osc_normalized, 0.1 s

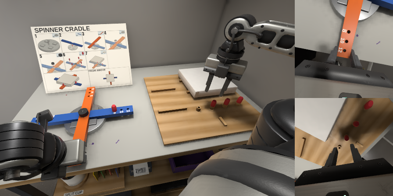R 243 -498 108, 0 0 -100, -97 -26 0, 40. L 369 -10 27, 30 -17 -94, -49 -87 0, 36. Base. Head -40 40. Camera 105 -55 401, 58 -49 -64, -65 -76 0

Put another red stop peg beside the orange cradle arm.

[-0.003, -0.003, 0.001, 0.000, 0.000, 0.000, 0.28, 0.000, 0.000, 0.000, 0.000, 0.000, 0.000, 0.98, 0.000, 0.000, 0.000, 0.000, 0.000]
